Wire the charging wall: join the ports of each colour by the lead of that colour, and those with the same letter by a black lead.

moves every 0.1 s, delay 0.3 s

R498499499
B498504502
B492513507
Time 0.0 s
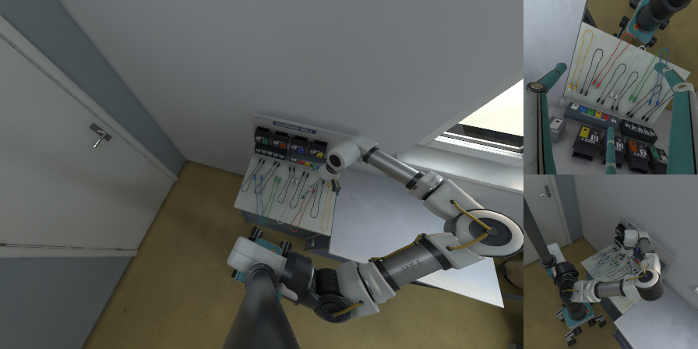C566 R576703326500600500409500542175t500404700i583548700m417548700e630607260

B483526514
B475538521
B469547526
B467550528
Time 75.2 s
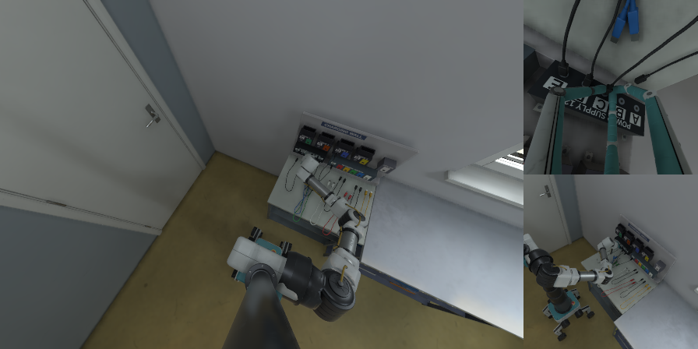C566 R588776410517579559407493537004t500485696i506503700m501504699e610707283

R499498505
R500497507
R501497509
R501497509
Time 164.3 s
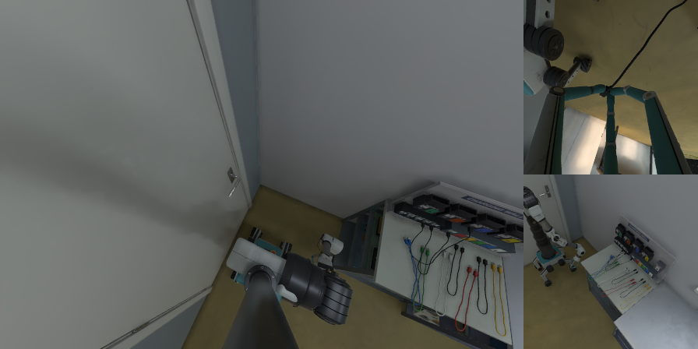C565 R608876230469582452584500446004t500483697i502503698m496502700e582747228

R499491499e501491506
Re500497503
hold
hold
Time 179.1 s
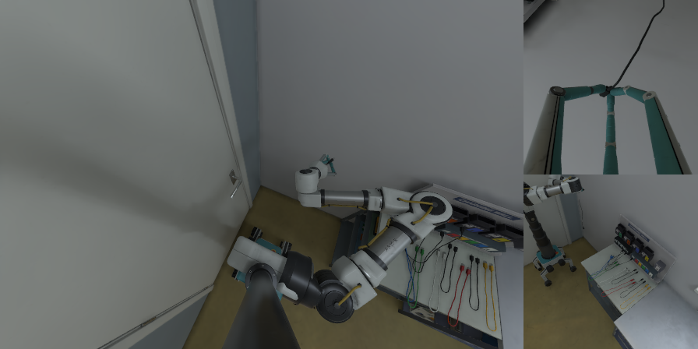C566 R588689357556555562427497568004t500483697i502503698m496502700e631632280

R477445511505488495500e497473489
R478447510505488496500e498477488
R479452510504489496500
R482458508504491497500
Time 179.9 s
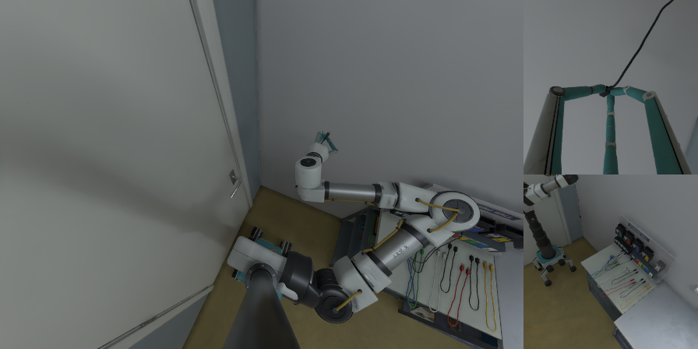C566 R574655366542544579412499548004t500483697i502503698m496502700e627617276

hold
hold
hold
R498499499
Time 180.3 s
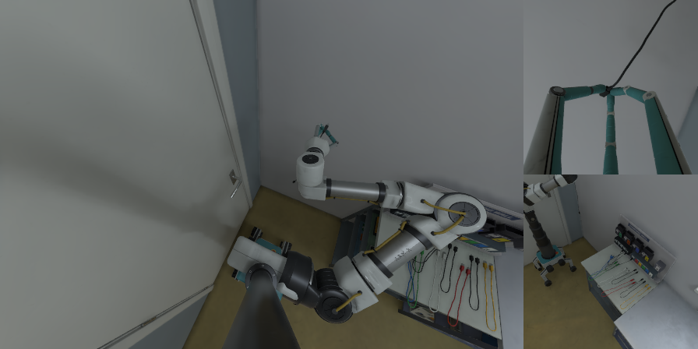C566 R570647368538541583409500542004t500483697i502503698m496502700e627614274

hold
R497499499
R496499499
hold
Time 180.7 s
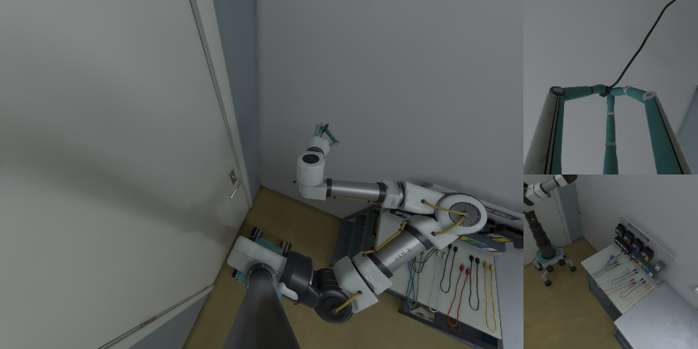C566 R570647368538541583409500542004t500483697i502503698m496502700e627614274

hold
hold
hold
hold
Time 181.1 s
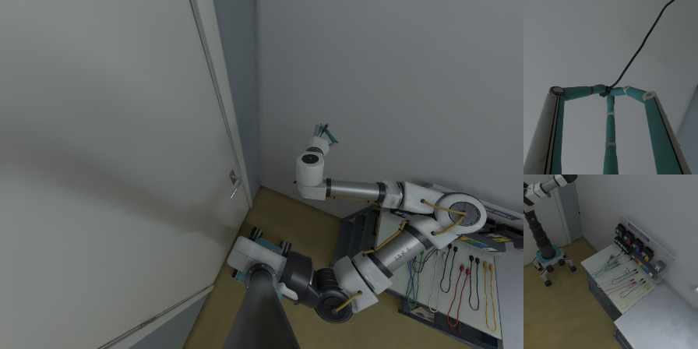C566 R570647368538541583409500542004t500483697i502503698m496502700e627614274

hold
B499500500
B492500500
B479500500
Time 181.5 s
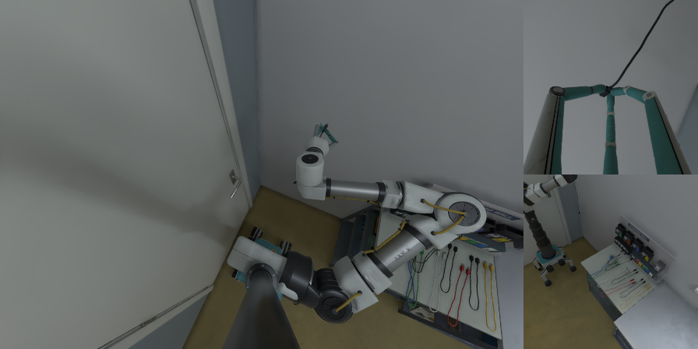C566 R570647368538541583409500542004t500483697i502503698m496502700e627614274

B463500500
R496496494 B451499500
B443499500
B440499501
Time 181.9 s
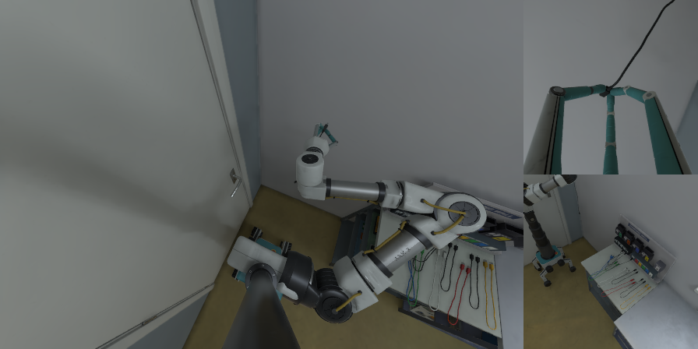C566 R570647367538541583409500542004t500483697i502503698m496502700e625614270

B442500501
B448500500
B459500500
B473500500
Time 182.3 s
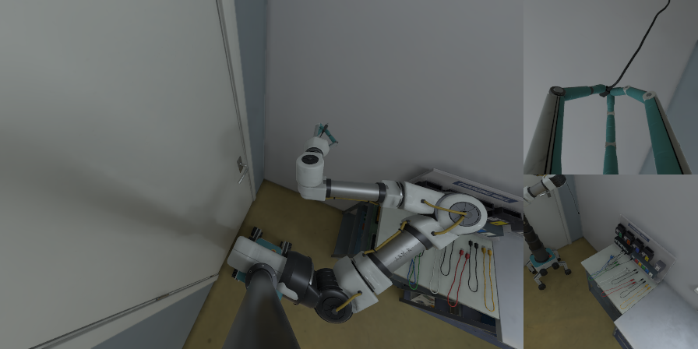C566 R570646367538541583409500542004t500483697i502503698m496502700e626614272

B489499500
B499496500
B502491500
B501484500
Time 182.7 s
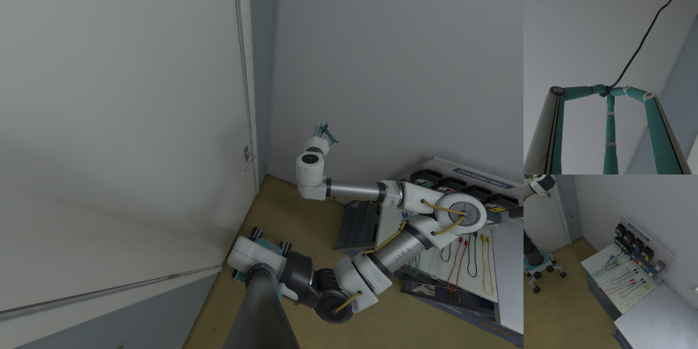C565 R570646368538540583409500542004t500483697i502503698m496502700e628614276

B501477500
B501471500
B500465500
B500459500
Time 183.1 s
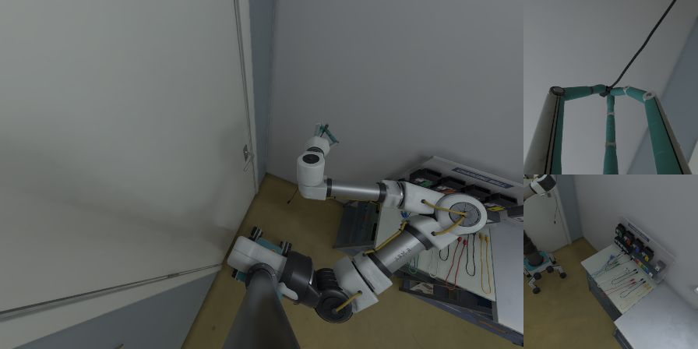C566 R571647367538541583409500542004t500483697i502503698m496502700e630614272

B501453501
B501449501
B501444500
B501440500
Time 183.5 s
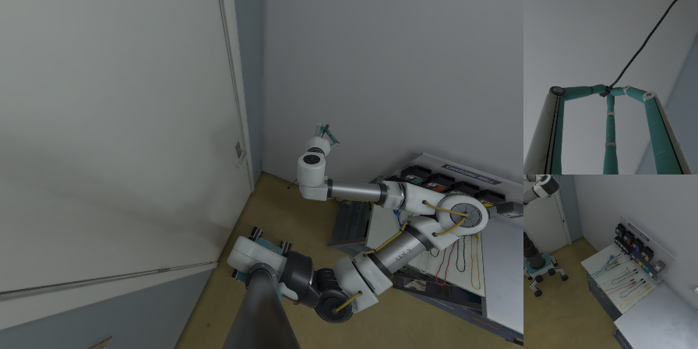C566 R572647367538541583409500542004t500483697i502503698m496502700e633614271

B502436500
B501433501
B501430501
B501428500
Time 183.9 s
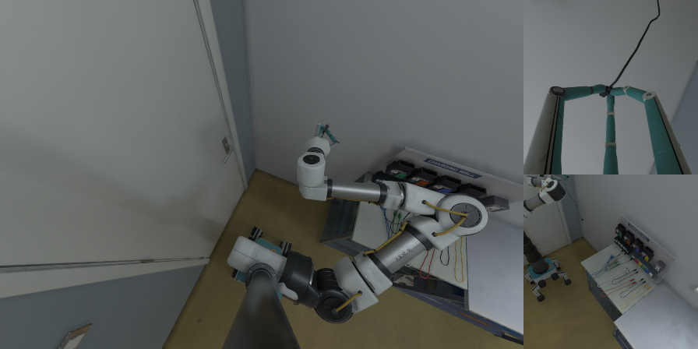C566 R571647367538541583409500542004t500483697i502503698m496502700e633614272

B502426500
B502425500
B502425501
B501425501
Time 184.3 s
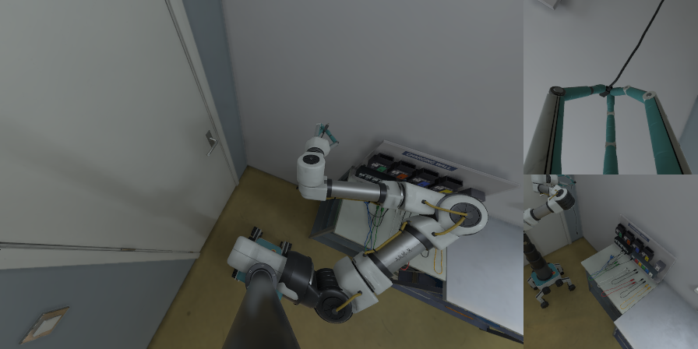C566 R571647367538541583409500542004t500483697i502503698m496502700e632614272

B501426501
B501428500
B502430500
B502432500
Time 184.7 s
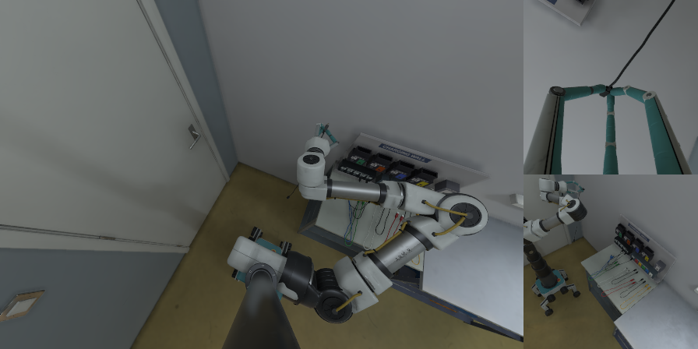C566 R571647367538541583409500542004t500483697i502503698m496502700e631614272

B501435501
B501440501
B501444500
B501448500
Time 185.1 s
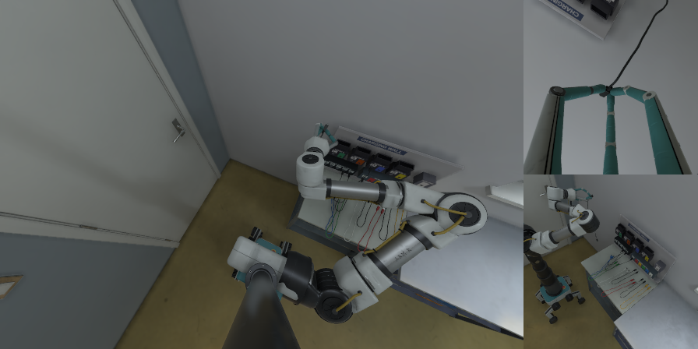C566 R570647367538541583409500542004t500483697i502503698m496502700e629614273

B501453500
B501459500
B501465500
B501471500
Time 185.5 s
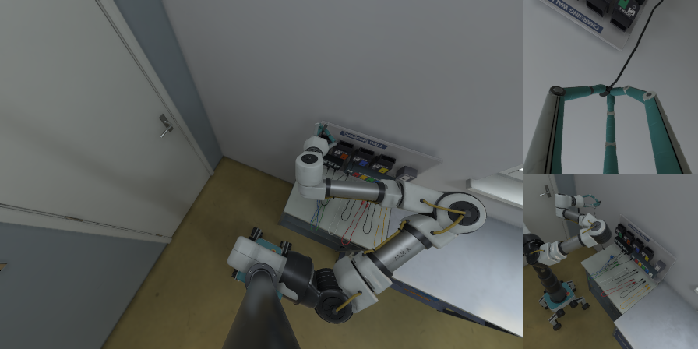C566 R569647368538541583409500542004t500483697i502503698m496502700e627614274

B500477500
B500484500
B500490501
hold
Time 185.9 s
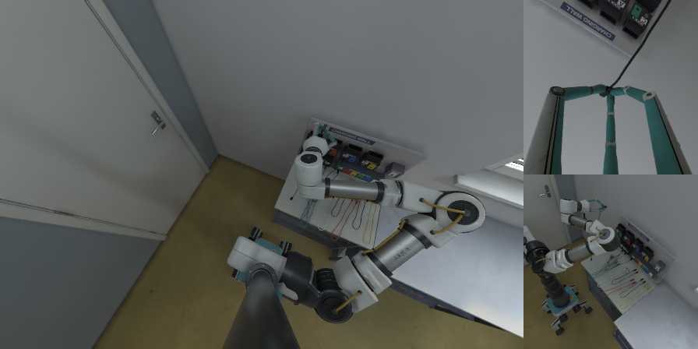C565 R569647368538541583409500542004t500483697i502503698m496502700e625614276

hold
hold
hold
hold
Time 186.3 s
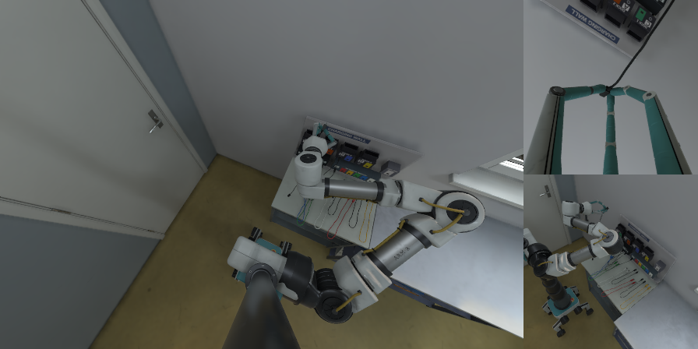C565 R568647368538541583409500542004t500483697i502503698m496502700e624614276

hold
hold
hold
hold
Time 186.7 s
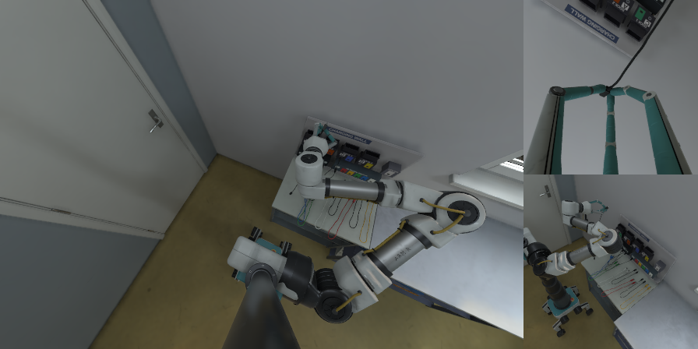C566 R570647368538541583409500542004t500483697i502503698m496502700e627614274

hold
hold
hold
hold
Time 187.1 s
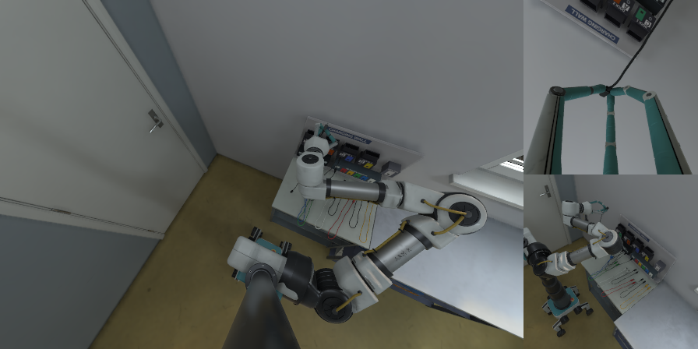C566 R570647367538541583409500542004t500483697i502503698m496502700e627614274

hold
hold
hold
hold
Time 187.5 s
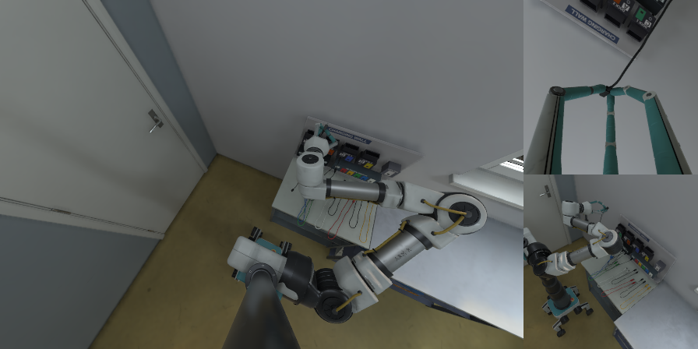C566 R570647367538541583409500542004t500483697i502503698m496502700e627614274

hold
hold
hold
hold
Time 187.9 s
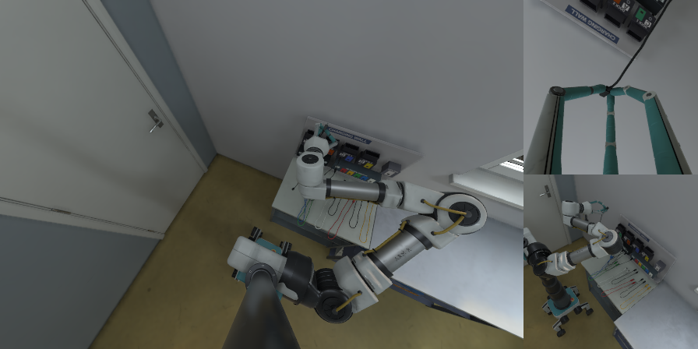C566 R570647367538541583409500542004t500483697i502503698m496502700e627614274

hold
hold
hold
hold
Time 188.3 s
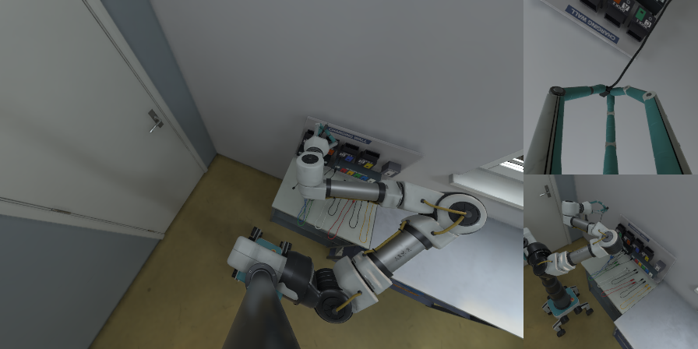C566 R570647367538541583409500542004t500483697i502503698m496502700e627614274

hold
hold
hold
hold
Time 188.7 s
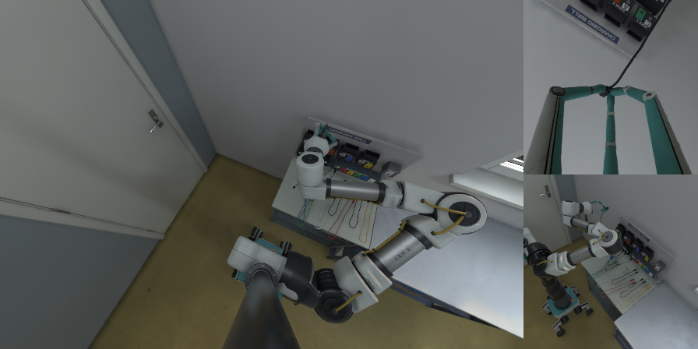C566 R570647367538541583409500542004t500483697i502503698m496502700e627614274

hold
hold
hold
hold
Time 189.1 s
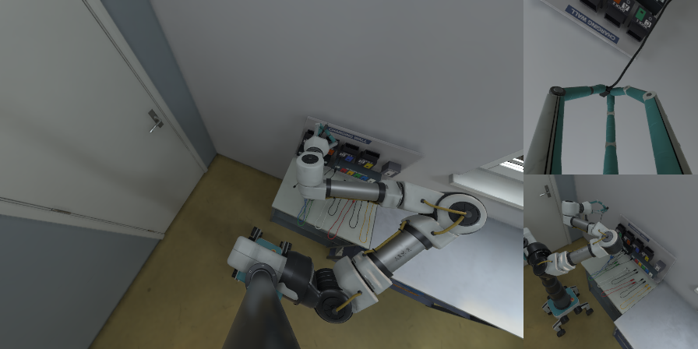C566 R570647367538541583409500542004t500483697i502503698m496502700e627614274

hold
hold
hold
hold
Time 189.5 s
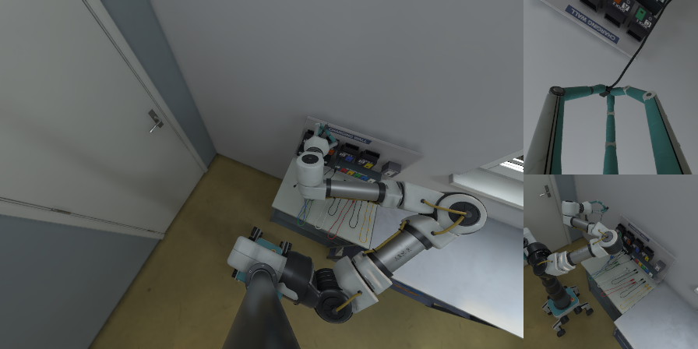C566 R570647367538541583409500542004t500483697i502503698m496502700e627614274

hold
hold
hold
hold
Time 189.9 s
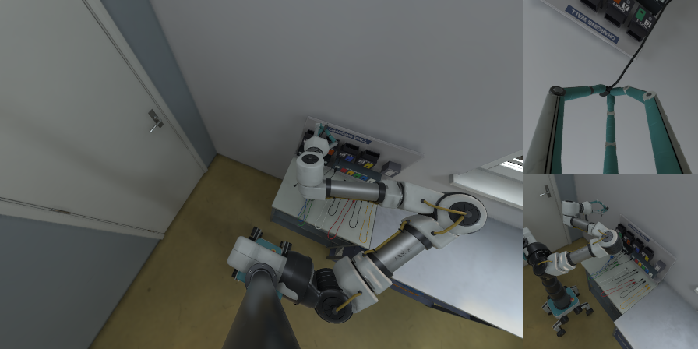C566 R570647367538541583409500542004t500483697i502503698m496502700e627614274

hold
hold
hold
hold
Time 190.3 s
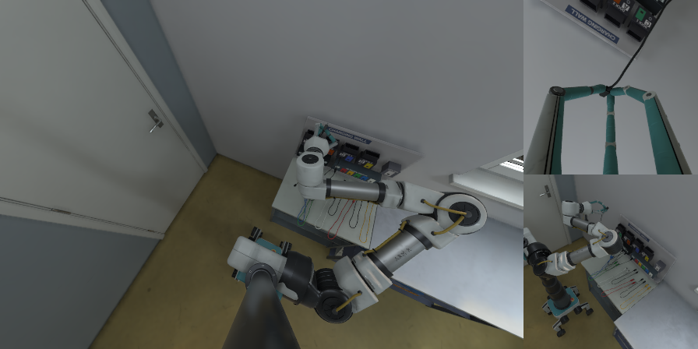C566 R570647367538541583409500542004t500483697i502503698m496502700e627614274

hold
hold
hold
hold
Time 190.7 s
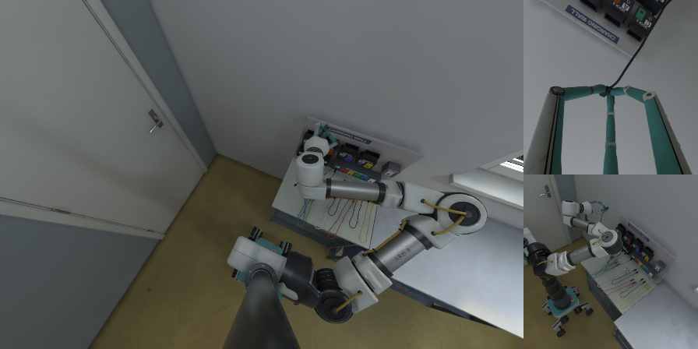C566 R570647367538541583409500542004t500483697i502503698m496502700e627614274

hold
hold
hold
R500499508
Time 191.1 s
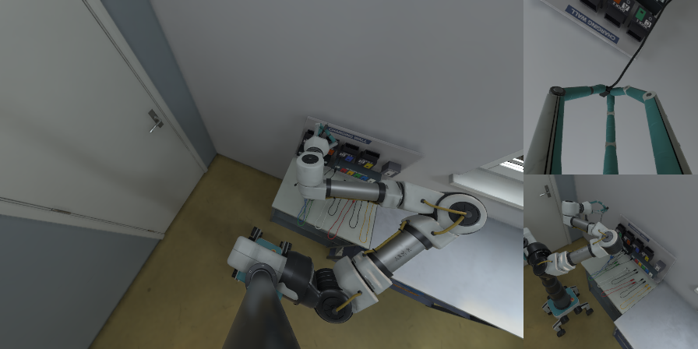C566 R570647367538541583409500542004t500483697i502503698m496502700e627614274

R502498517499500500500
R504498525
R505498529499500501500
R505498530499500501500
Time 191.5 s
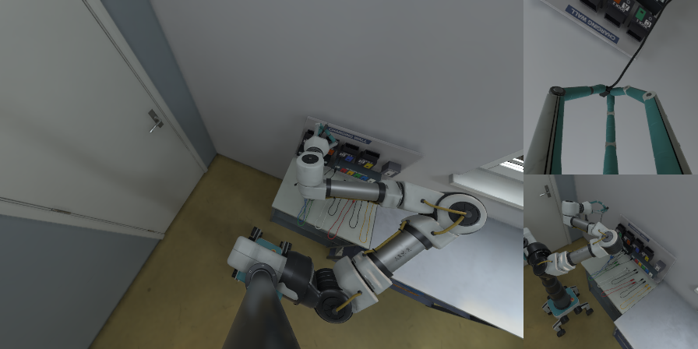C566 R570647369538541583409500542004t500483697i502503698m496502700e627614275

R505498530
R506498531499500500500e497503506
R506499531498500500500
R506498531
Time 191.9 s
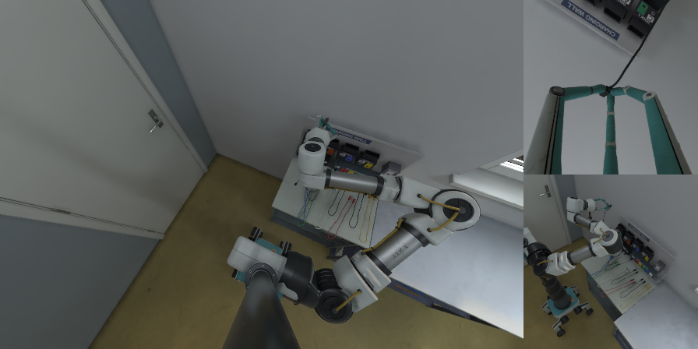C566 R572647377538542582409500542004t500483697i502503698m496502700e626616277

R505498530499499501500
R506498530499499501500
R506499530
R505501529498500500500
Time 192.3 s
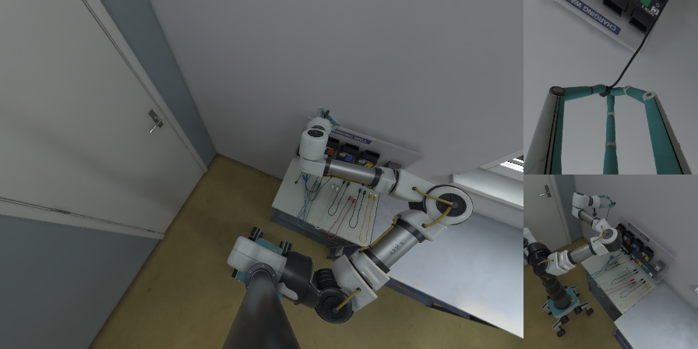C566 R575647388538544581409500542004t500483697i502503698m496502700e624617280

R504505527498500501500e494504509
R503510520498500501500
R501516511498500501500
R499520503
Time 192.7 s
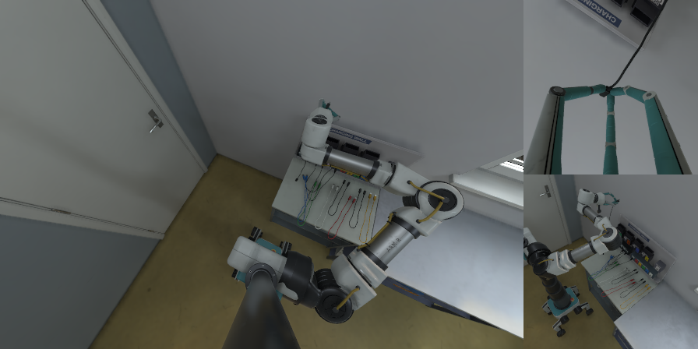C566 R577647399537546581409500542004t500483697i502503698m496502700e622619284

R498522497498500501500
R496521488498500501500
R494520479498500501500
R492518471498500501500
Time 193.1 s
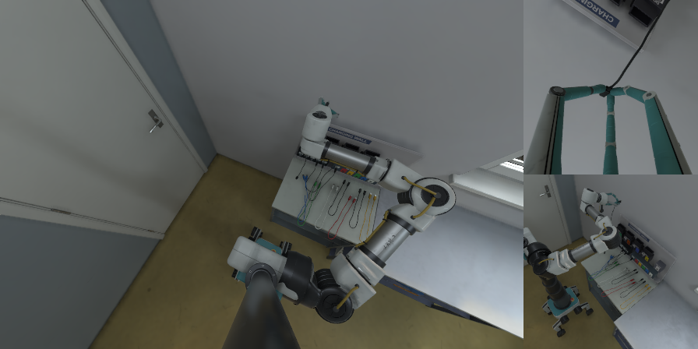C566 R579652404536549579409500542004t500483697i502503698m496502700e620620286

R490518467497500501500e510504491
R490518466497500501500e510502490
R490518466497500501500
R490518465497500501500
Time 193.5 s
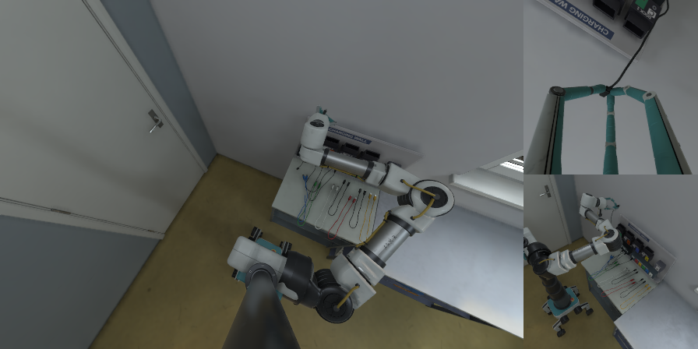C566 R577660397536551578409500542004t500483697i502503698m496502700e624624284

R490518465497500501500
R491519466496500502500
R491520467495500502500
R492522469494500502500e507504493
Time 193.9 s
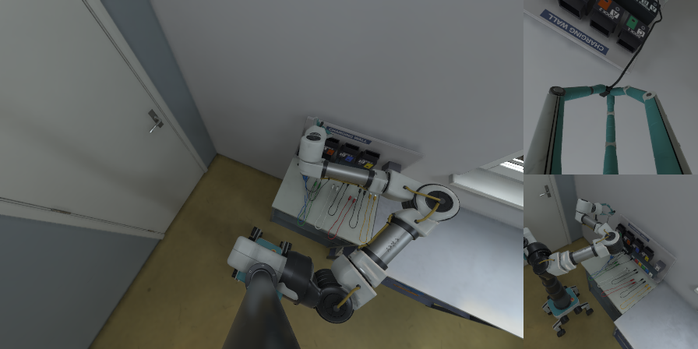C566 R574667385535554577409500541004t500483697i502503698m496502700e627625281

R492524471493500502500
R493527474492499503500
R493529477490499504500
R495530478489499505500
